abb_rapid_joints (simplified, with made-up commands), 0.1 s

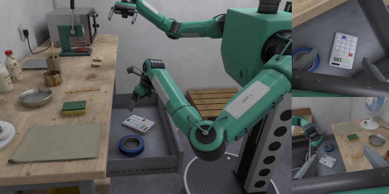R joints 65 55 -33 89 121 -79 128, 638 -302 470, 23 88 -43, 97 -19 13, 110. L joints 56 23 -65 108 -130 89 33, 572 6 148, 29 -24 -93, -62 -79 1, 110. Torso joints 627. Camera 619 858 658, -8 -87 -49, -100 9 1
T_ROB_R: MoveAbsJ [65.2,55.5,-32.9,88.7,121.0,-79.2,128.2], v10, fine, tool0;
T_ROB_R: g_MoveTo 110.0;
T_ROB_L: MoveAbsJ [56.4,23.2,-64.8,107.6,-129.7,88.9,33.2], v10, fine, tool0;
T_ROB_L: g_MoveTo 109.5;
Set_torso [626.9];

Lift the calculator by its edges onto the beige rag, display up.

T_ROB_L: MoveAbsJ [53.0,23.8,-67.1,107.6,-134.0,84.1,32.3], v300, fine, tool0;
T_ROB_L: g_MoveTo 109.0;
